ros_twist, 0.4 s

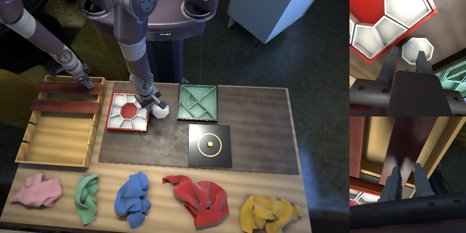R 241 -320 889, -1 0 -100, -85 -53 1, 26. L 346 3 898, 0 -1 -100, -66 75 -1, 37. Base. Camera 663 157 1645, -34 -5 -94, -7 100 -3

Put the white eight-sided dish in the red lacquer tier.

right_twist: {linear: {x: 0.000, y: 0.000, z: 0.000}, angular: {x: 0.00, y: 0.00, z: 0.00}}
right_gripper: {position: 0.026}
left_twist: {linear: {x: -0.005, y: 0.068, z: -0.018}, angular: {x: 0.01, y: 0.00, z: 0.28}}
left_gripper: {position: 0.037}
cmd_vel: {linear: {x: 0.000, y: 0.000}, angular: {z: 0.000}}
